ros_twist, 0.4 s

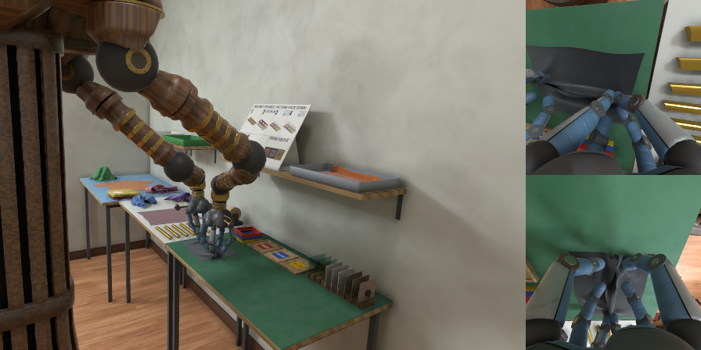R 613 182 41, 1 8 -100, -62 78 6, 51, tips 0 -35 179, 36 0 179, 0 36 179, -36 0 179. L 641 353 37, -2 -21 -98, -64 75 -15, 0, tips 0 9 181, 11 2 184, -5 -9 183, -17 0 173. Base. Camera -209 -1042 627, 65 74 -17, 76 -65 5

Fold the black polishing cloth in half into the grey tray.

right_twist: {linear: {x: -0.007, y: 0.004, z: -0.016}, angular: {x: -0.05, y: 0.00, z: -0.16}}
right_gripper: {position: 0.052}
right_thumb: {thumb_x: 0.000, thumb_y: 0.000, thumb_z: 0.000}
right_index: {index_x: 0.000, index_y: 0.000, index_z: 0.000}
right_middle: {middle_x: 0.000, middle_y: 0.000, middle_z: 0.000}
right_ring: {ring_x: 0.000, ring_y: 0.000, ring_z: 0.000}
left_twist: {linear: {x: 0.000, y: 0.000, z: 0.000}, angular: {x: 0.00, y: 0.00, z: 0.00}}
left_gripper: {position: 0.000}
left_thumb: {thumb_x: 0.000, thumb_y: 0.000, thumb_z: 0.000}
left_index: {index_x: 0.000, index_y: 0.000, index_z: 0.000}
left_middle: {middle_x: 0.000, middle_y: 0.000, middle_z: 0.000}
left_ring: {ring_x: 0.000, ring_y: 0.000, ring_z: 0.000}
cmd_vel: {linear: {x: 0.000, y: 0.000}, angular: {z: 0.000}}
